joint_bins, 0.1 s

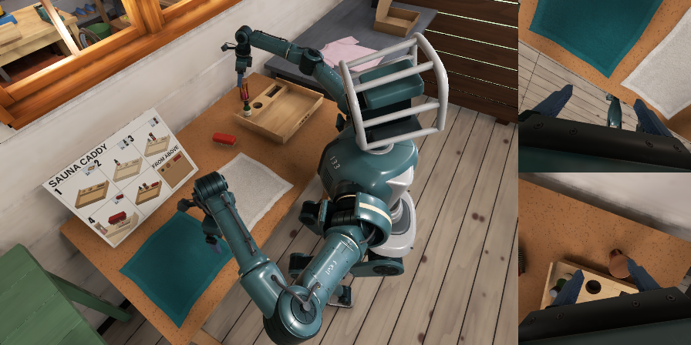R joints 104 46 -93 41 94 -93 -16, 599 -471 136, 17 5 -98, 21 -98 -1, 78. L joints 140 62 -119 110 116 -98 44, 385 302 181, 0 0 -100, 0 -100 0, 110. Torso joints 248. Base. Camera 161 598 883, 21 -58 -79, -96 -27 -5

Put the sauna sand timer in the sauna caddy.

128 125 128 122 128 128 125 181 128 128 128 128 128 128 128 255 128 128 128 128
